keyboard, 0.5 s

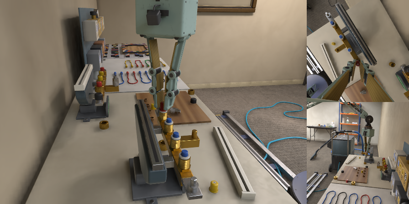R 29 216 529, 0 100 0, -86 0 51, 15. Base. Camera 379, 0 39 92, 100 -1 0

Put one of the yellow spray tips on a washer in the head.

> r6 z13
